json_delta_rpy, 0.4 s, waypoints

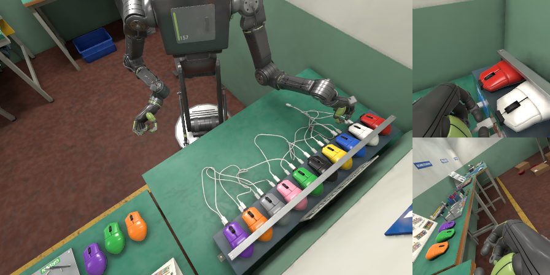R 409 -258 102, 92 16 -35, 17 -99 -1, 10, tips 18 29 106, 18 64 107, 6 43 74, -10 40 66, -22 39 60. L 449 594 102, 45 23 -86, 43 -90 -2, 3, tips 19 -33 107, 18 -57 108, 7 -45 63, -10 -43 56, -22 -42 51. Base. Camera 871 -1 855, -48 0 -87, 10 99 -5

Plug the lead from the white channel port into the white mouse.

{"right": {"position": {"x": -0.1, "y": -0.2, "z": 0.0}, "rotation": {"roll": -0.1, "pitch": -0.1, "yaw": 0.0}, "thumb": {"thumb_x": 0.0, "thumb_y": -0.2, "thumb_z": 0.1}, "index": {"index_x": -0.1, "index_y": 0.1, "index_z": 0.1}, "middle": {"middle_x": 0.0, "middle_y": 0.0, "middle_z": 0.1}, "ring": {"ring_x": 0.2, "ring_y": 0.0, "ring_z": -0.2}, "little": {"little_x": 0.4, "little_y": 0.0, "little_z": -0.4}}, "left": {"position": {"x": 0.2, "y": -0.1, "z": 1.6}, "rotation": {"roll": -0.2, "pitch": 1.2, "yaw": 0.0}, "grip": 0.00, "thumb": {"thumb_x": 0.3, "thumb_y": -7.6, "thumb_z": -3.7}, "index": {"index_x": 1.0, "index_y": 6.0, "index_z": -3.0}, "middle": {"middle_x": 0.0, "middle_y": 0.7, "middle_z": 0.5}, "ring": {"ring_x": -0.2, "ring_y": 0.3, "ring_z": -0.2}, "little": {"little_x": 0.6, "little_y": 0.7, "little_z": 0.3}}, "base": {"forward": -0.1, "left": 0.1, "turn_left": 0.0}}
